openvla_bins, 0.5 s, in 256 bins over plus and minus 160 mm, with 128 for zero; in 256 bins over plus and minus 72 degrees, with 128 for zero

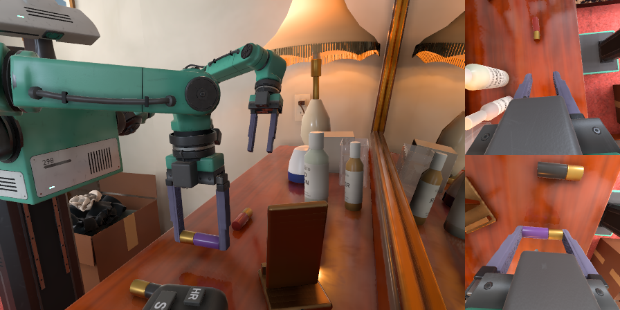R -50 133 483, 5 97 23, -92 -4 40, 71. L 69 -19 749, -15 96 -24, -92 -4 40, 38. Camera 1076, -5 -97 -22

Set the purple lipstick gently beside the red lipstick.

129 125 131 128 122 127 208 128 128 128 128 128 128 123
